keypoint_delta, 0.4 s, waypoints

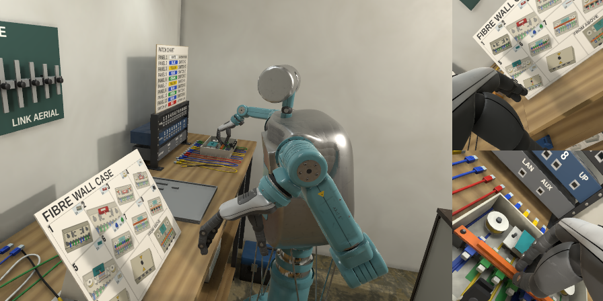R 24 521 1785, 0 100 0, -98 0 18, 1, tips 15 37 124, 21 53 125, 4 53 125. L 48 375 549, 0 100 0, 100 0 -3, 96, tips 15 12 123, 21 -106 124, 4 -106 125. Base. Camera 574, 2 30 95, 100 -8 0

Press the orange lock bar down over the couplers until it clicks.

R500499500496500502505500500t500501499i500503499m500504500 L500499500 B500500500
